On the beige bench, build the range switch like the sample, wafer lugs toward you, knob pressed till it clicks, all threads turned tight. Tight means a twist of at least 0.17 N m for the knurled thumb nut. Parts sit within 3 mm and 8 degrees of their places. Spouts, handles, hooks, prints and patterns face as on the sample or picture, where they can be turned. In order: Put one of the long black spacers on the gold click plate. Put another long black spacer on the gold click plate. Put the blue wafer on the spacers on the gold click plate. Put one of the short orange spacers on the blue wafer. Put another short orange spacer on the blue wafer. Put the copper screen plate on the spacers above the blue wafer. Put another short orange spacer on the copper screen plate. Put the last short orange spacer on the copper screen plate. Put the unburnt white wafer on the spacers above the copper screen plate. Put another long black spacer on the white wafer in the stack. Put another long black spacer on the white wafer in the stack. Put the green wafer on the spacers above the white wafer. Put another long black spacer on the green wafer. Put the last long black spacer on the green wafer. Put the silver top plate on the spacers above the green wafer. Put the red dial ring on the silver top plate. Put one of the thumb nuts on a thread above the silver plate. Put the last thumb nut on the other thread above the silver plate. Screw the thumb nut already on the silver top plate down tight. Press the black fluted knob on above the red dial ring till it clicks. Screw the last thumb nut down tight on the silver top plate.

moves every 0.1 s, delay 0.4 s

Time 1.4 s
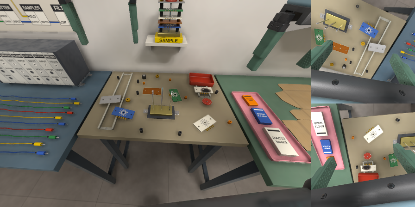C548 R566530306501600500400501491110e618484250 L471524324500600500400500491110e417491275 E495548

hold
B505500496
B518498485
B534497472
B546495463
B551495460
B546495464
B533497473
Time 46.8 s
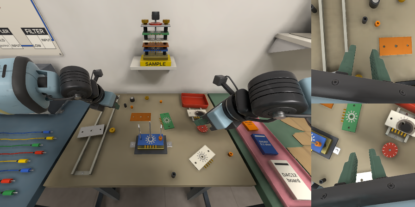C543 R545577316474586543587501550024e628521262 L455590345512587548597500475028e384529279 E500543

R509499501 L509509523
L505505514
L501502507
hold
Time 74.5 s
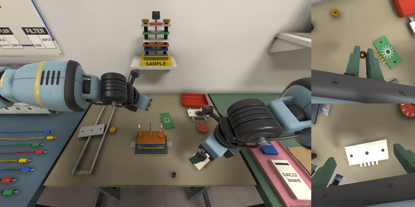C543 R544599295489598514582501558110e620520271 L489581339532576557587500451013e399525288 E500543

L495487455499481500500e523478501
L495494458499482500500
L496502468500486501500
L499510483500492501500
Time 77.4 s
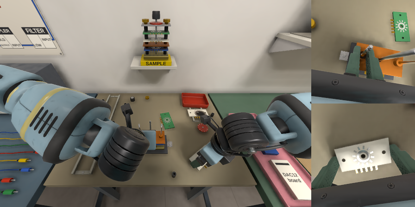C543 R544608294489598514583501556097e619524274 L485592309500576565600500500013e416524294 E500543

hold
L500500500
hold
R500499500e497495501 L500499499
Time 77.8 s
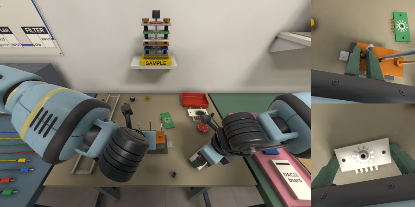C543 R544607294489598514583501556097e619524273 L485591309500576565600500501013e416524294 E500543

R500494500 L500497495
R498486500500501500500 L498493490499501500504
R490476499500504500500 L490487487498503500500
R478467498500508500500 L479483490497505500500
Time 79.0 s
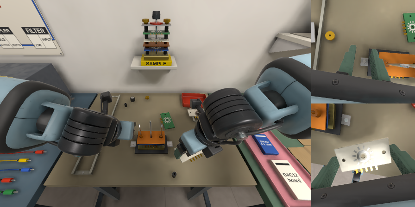C543 R524586292494599516594500534097e597505282 L468588317508582556599500487028e389523281 E500543

R464477512501512500500e465500507 L484512549498504501500e506508508
R475486523500509500500 L489511549498504500500e513507511
R488495525 L497507547499503500500e518507514
R496501519500502501500 L502505541
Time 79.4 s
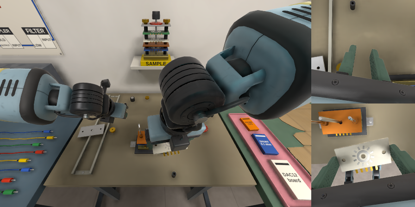C543 R504572291498598517599500510097e578501286 L460593338511585551598500480028e386527280 E500543

R500502510 L505503530
R500499503501500500500 L505500519500500500500
L503500508
L501500502
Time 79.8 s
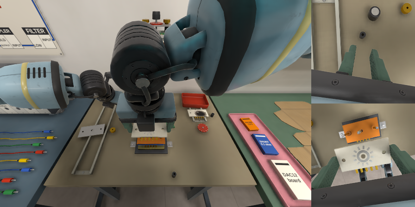C543 R495566298500599517600500500097e571502287 L456596356513586549597499475028e391529283 E500543

hold
hold
hold
hold
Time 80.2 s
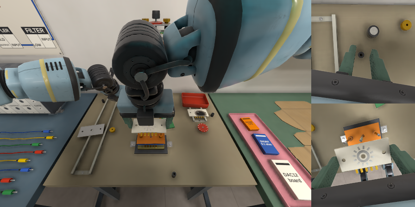C543 R495566300500598518600500499097e571502288 L457597366513587548597500475028e396531287 E500543

R500500503 L500505500
R501501507 L500510500
R501501512 L500517499
R501501515 L500520500
R500501513 L500517500
R500502509 L500511500500500500472
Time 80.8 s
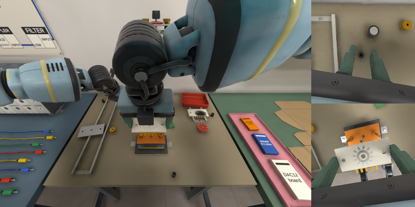C543 R495566302500598518600500499097e571503288 L457599366513587548597500475028e397532288 E500543

R500504504 L500505500
R500507501
R500510500
R500512500
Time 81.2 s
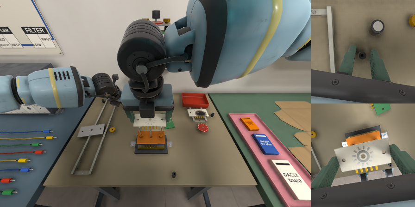C543 R495567307500598517600500499097e571504289 L457606365513587548597500475021e397536288 E500543

R500515500
R500518500
R500524499
R500530499
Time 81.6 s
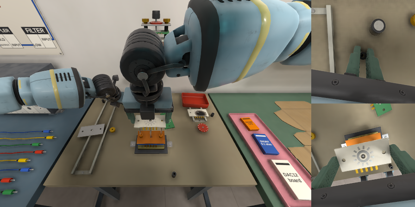C543 R496571307500598518600500499097e571506290 L457606365513587548597500475012e397536288 E500543

R500530500
R500525500e497509504
R500517500
R500511500
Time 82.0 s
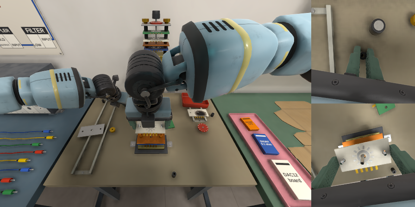C543 R495581307500598518600500499097e570511292 L457606365513587548597500475012e397536288 E500543

R500505500
hold
R500501500500499500500
hold
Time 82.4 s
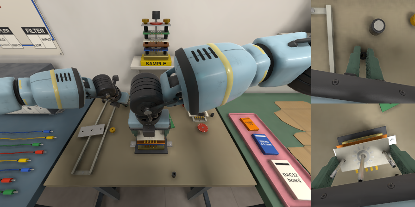C543 R495589307500598518600500499097e569514293 L457606366513587548597500475012e397536288 E500543

hold
R500501500500500500511
hold
hold
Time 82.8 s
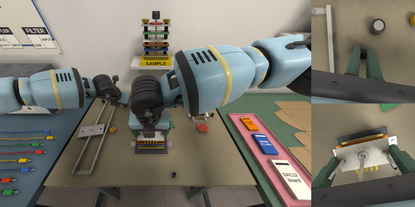C543 R495590307499598518600501500097e569515294 L457606366513587548597500475012e397536288 E500543

hold
R500499500 L500500500
R500495497 L500495500
R501489493 L501487498
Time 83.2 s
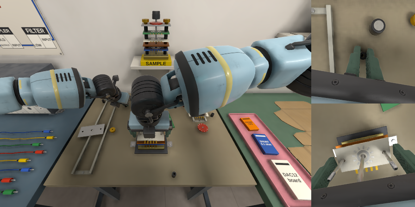C543 R495590307499598518600501500108e569515294 L457606366513587548597500475012e397536288 E500543

R507480486501499500500 L504477490500501500500
R515473482502498500500 L509471480e493479494
R529474484505497500500 L515469469500501500500
R542479489507495500500 L519471461500502500500
R550484493507494500500 L519475457500502501500
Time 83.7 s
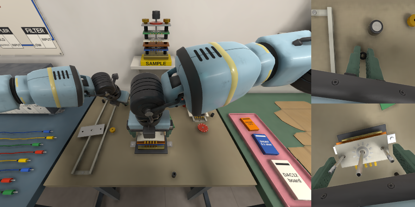C543 R497586304499598518600501500108e571512292 L458601364513587548597500474012e396533287 E500543

R551485497507494500500 L520473457500502500500e498480493
R551488504508494501500 L520474456499502500500
R550490511508494501500e559518473 L520474456499502500500
R548493520507494500500 L520473457500502500500
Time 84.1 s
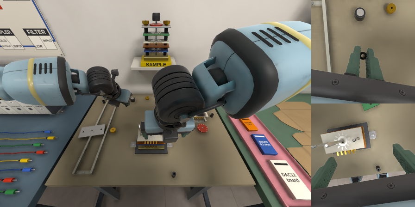C543 R513577299497596527600501507108e588506286 L465590349514586548596500472012e393526284 E500543

R546498527506494500500 L520474457
R544500531506495501500 L520474457499502500500e509477496
R542500532507495501500 L520475457
R539500531507495501500 L519481459499502500500
